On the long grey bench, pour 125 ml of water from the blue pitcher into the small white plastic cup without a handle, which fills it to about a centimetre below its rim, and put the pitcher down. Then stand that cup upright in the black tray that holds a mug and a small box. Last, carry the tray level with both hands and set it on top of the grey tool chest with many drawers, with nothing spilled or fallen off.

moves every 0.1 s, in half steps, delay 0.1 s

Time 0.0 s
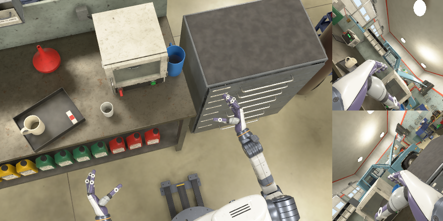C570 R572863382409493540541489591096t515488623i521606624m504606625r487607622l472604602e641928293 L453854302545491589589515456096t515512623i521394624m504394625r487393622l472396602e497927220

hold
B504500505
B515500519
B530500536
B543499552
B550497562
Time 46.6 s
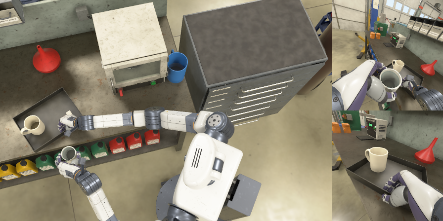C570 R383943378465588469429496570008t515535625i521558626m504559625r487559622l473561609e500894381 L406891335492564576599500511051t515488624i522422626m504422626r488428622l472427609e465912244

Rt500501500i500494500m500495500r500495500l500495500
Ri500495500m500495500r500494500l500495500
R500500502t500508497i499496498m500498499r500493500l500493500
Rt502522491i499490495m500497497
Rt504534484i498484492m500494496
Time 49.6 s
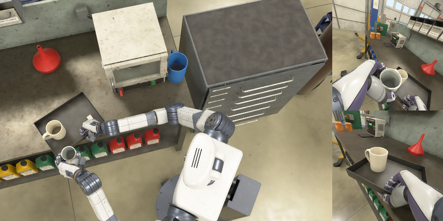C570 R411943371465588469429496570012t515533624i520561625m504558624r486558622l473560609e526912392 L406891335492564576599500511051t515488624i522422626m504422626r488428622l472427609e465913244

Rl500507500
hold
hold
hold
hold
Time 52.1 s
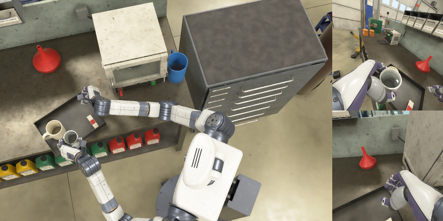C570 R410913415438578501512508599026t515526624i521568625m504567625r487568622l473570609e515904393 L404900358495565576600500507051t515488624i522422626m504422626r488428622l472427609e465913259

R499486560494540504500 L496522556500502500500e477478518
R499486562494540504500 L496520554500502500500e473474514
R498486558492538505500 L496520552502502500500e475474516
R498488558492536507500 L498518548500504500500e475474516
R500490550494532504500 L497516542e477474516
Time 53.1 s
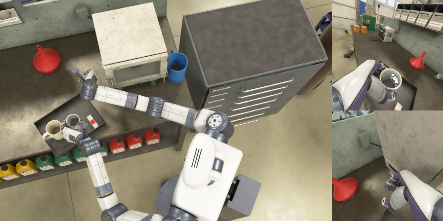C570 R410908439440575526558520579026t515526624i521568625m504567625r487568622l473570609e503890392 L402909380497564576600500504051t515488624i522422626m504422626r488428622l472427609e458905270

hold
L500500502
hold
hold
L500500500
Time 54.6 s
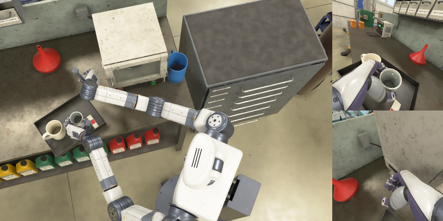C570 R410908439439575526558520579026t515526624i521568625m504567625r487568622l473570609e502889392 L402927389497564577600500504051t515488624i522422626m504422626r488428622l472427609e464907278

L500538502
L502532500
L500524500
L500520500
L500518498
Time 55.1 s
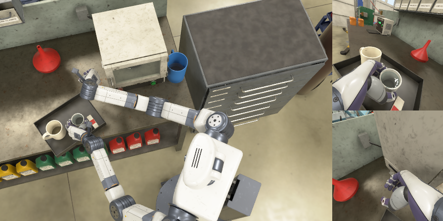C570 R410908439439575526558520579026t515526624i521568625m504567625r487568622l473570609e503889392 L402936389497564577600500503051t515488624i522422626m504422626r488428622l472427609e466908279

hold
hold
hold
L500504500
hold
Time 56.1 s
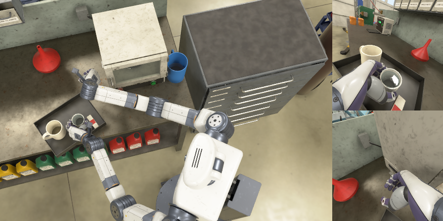C570 R410908439439575526558520579026t515526624i521568625m504567625r487568622l473570609e503889392 L402937389497564577600500503051t516488624i522422626m504422626r488428622l472427609e466909279

hold
hold
Lt500486499i499508499m500505499
Lt500498500i500501500m500501500r500501500
Lt500502500i500498500m500498500r500498500l500498500
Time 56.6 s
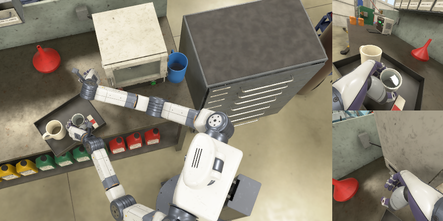C570 R410908439439575526558520579026t515526624i521568625m504567625r487568622l473570609e503889392 L402937390497564577600500503052t516489624i522422626m504422626r488428622l472427609e466909280

Lt500503500i500496500m500496500r500496500l500496500
Lt500506500i500492500m500491500r500492500l500488500
Lt499511499i500487499m500488499r500485500l500481498
Lt499507500i500491500r500485500l500485498
Lt500502500i499496500r500489500
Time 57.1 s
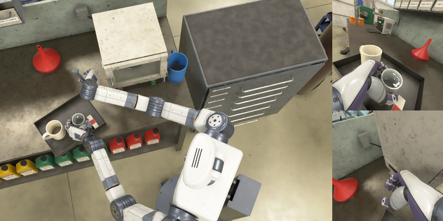C570 R410908439439575526558520579026t515526624i521568625m504567625r487568622l473570609e503889392 L402937389497564577600500503073t515498624i522410625m504411626r488416622l472411608e466909279

Lm500499500
Lt500498500
hold
hold
hold
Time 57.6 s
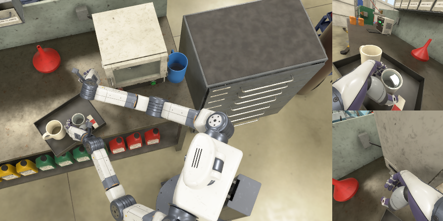C570 R410908439439575526558520579026t515526624i521568625m504567625r487568622l473570609e503889392 L402937390497564577600500503075t515498624i521408626m504408625r487408622l472407608e466909279

hold
L498500502
hold
hold
hold
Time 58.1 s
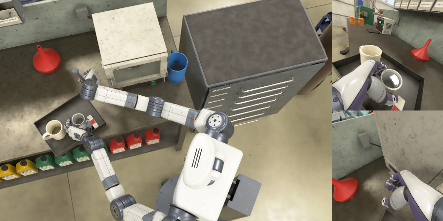C570 R410908439439575526558520579026t515526624i521568625m504567625r487568622l473570609e503889392 L402937390497564577600500503075t515498624i521408626m504408625r487408622l472407608e466909280

L501486490
L502468480
L502450470
L499438466
L495434462500500498500
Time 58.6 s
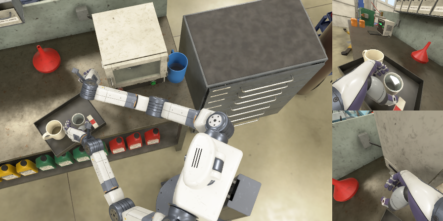C570 R410908439439575526558520579026t515526624i521568625m504567625r487568622l473570609e503889392 L402930385497564577600500504075t515498624i521408626m504408625r487408622l472407607e465909276

L489436459498498498500t500495500i500504500m500505500r500504500l501505502e475486466
L470450452496490494500e472482470
R500502498 L450464444495484488500t500490500i500509500m500510500r500509500l500509501
R501510488 L429484437493478484500t500495500i500502500m500501500r500505500l500504500
R504520476 L415494434491476483500t500486500i500506500m500503500r500505500l500503499
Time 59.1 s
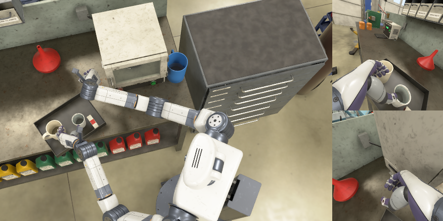C570 R410908439439575526558520579026t515526624i521568625m504567625r487568622l473570609e503890392 L395917373495566575599495512060t515490624i521415626m504416625r488415622l473415610e459906268

R507534461 L411502434489474481500t500492500i500508500m500510500r500508500l500504500
R509542453498502500500 L413504436491472483500t500490500i500511500m500512500r500512500l500511500
R506542449 L424504444491476485500t500498500i500512500m500512500r500511500l500511500e472462506
R507538453 L436504453491480487500t500498500i500506500m500505500r500506500l500505500
R505530464 L453502465493486490500t500497500i500506500m500505500r500505500l500505500
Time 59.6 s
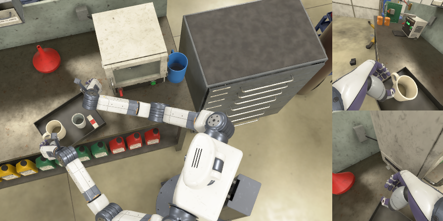C570 R411917428439575526559520578026t515526624i521568625m504567625r487568622l473570609e505896388 L374918358490573567593482533036t515479624i521428626m504429625r488429622l473427609e453898269

R504522476 L470502478496490494500
R503512488 L485500489498494498500t500496500
L494500496t500495499i500504499m500502499
Lt500490498i500506499m500503499
Lt500499500i500499500m500501500
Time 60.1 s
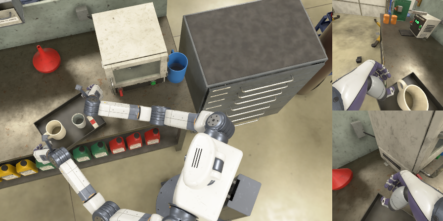C570 R412921424439575526559520578026t515526624i521568625m504567625r487568622l473570609e506899385 L368919353488575565590480540025t515474624i521434625m504433625r488432622l472430609e450894270

Lm500499501
R498510502 L500510504
R494526502 L501528508i500499500m500499500
R490544505500498500500 L499548512
R486556505 L497562514
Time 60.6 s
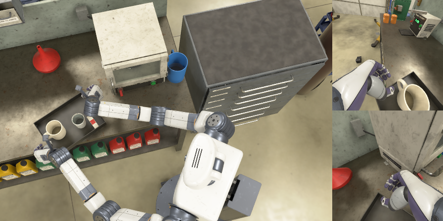C570 R411924424440575526559520578026t515526624i521568625m504567625r487568622l473570609e506899385 L368922354488575565590480540026t515473624i521433625m504433625r488432622l472430609e451895271

R488558505 L497566514
R492550503502500502500 L499558510502500500500
R496542502 L500548506
R498538500 L500540502
R500534500 L500536502
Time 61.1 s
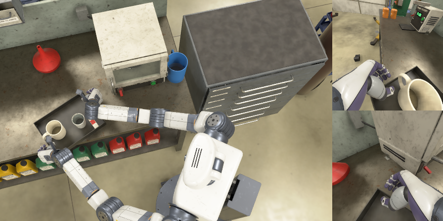C570 R409937425439575526558520579026t515526624i521568625m504567625r487568622l473570609e506900382 L367936357489575565590479539026t515473624i521433625m504433625r488432622l472430609e453897275

R500532500 L500534502
R500524500 L500526500
R500512500
hold
L502500500
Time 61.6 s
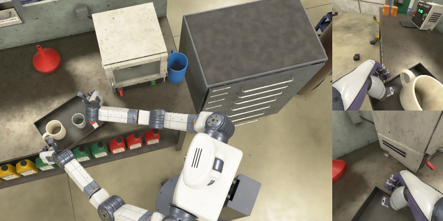C570 R409942425439575526558520579026t515526624i521568625m504567625r487568622l473570609e505900381 L367942357488575565590480539026t515473624i521433625m504433625r488432622l472430609e455898277

Rt500504500i500495500m500496500r500495500l500495500 Lt500495500i500505500m500505500r500506500l500505500
hold
Rt500504500i500495500m500496500r500495500l500495500 Li500505500m500505500r500506500l500505500
Rt500503500i500495500m500495500r500495500l500495500 Lt500496500i500505500m500505500r500506500l500505500
Rt500503500i500495500r500495500l500495500 Lt500496500i500505500m500505500r500506500l500505500
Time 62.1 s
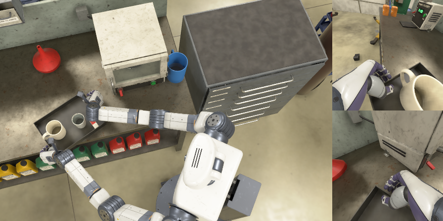C570 R409942425439575526558520579017t515530624i521562625m504563625r487562622l473564609e505901381 L368942357488575565590480539016t515469624i521438625m504438625r488439622l472436609e455898277

Rt500503500i500495500m500495500r500495500l500495500 Lt500496500i500505500m500505500r500506499l500505500
Rt500503500i500495500m500495500r500495500l500495500 Lt500496500i500502500m500505500r500506499l500505500
Rt500504500i500495500m500495500r500495500l500495500 L500500500t500496500i500500499m500501500r500505500l500505500
Rt500504500i500494500m500495500r500495500l500495500 Lt499496500r500501500l500505500
Rt500504500i500500499m500495500r500496500l500496500 Lt499496500i500499500r500499499
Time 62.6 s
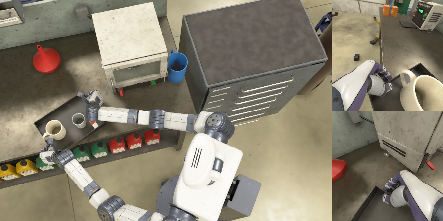C570 R409942425439575526558520579005t515535624i521555626m504555625r487554622l473556609e505901381 L367942357488575565590480539005t516462624i521442625m504443626r487446622l472444609e455898277

Rt500504500 Lt500496500r500499499
Rt500505498i500494498m500499499r500495500l500495500 Lt500497499i500501500m500502499r500502499l501499500
Rt502518493i499486496m500495497 Lt502487495i500507498m500505498
Rt503529486i498481493m500491495r501495498 Lt503476488i499513495m500509496r501504499
Rt504532484i498480491m500490495r502493497 Lt504470483i499516493m501510495r501505498
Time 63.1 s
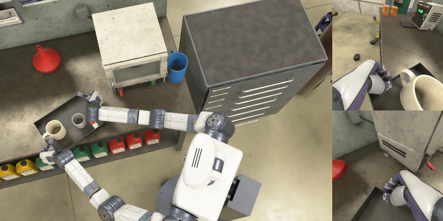C570 R409942425439575526558520579000t516538624i521553626m504552625r487549623l473550609e506901381 L368942357488575565590480539000t515457624i521442625m504443625r487445622l473445609e455898277

Rt503533483i496480491r501494497 Lt504471484m501510495
Rm501494497r501496498 Lt504471484i500516493m501511495r501505498l500501500
hold
Rm502493496
hold
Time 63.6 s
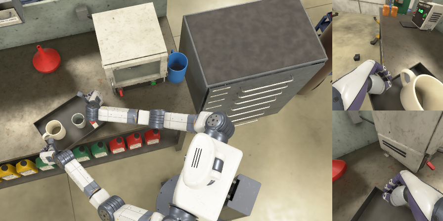C570 R409942425439575526558520579000t516538624i520552626m504551625r488548622l473549609e505900381 L367942357488575565590480540000t516457623i522443625m505444625r488446621l473446609e455898277

hold
hold
hold
R500486498 L500484502
R500470498 L500470502
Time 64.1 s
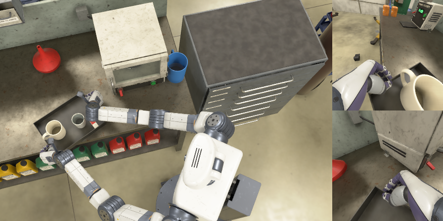C570 R409942425439575527558519579000t516538624i520552626m505551625r488548622l473549609e505900381 L367942357488575565590480540000t516457623i523443625m505444625r488446621l473446609e455898277

R500456498e503496514 L500454502e487490489
R502450498498498502500 L504448498
R504446496 L510444495500498500500
R506444496498496500500 L515444491500496500500
R506440494500492500500i499479490m500493497 L523440484502492500500
